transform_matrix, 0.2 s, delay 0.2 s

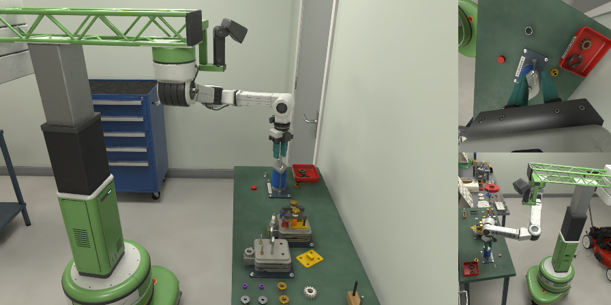R 696 259 153, 0 -1 -100, 75 66 0, 29. Base. Camera 694 -1088 807, -15 89 -44, 99 17 0
matrix: -0.658 0.753 -0.001 0.696 0.753 0.658 -0.005 0.259 -0.003 -0.005 -1.000 0.153; gripper: 0.029
base: 0.000 0.000 0.000

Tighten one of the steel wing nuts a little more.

matrix: -0.654 0.757 -0.003 0.696 0.757 0.654 -0.005 0.258 -0.002 -0.005 -1.000 0.134; gripper: 0.000
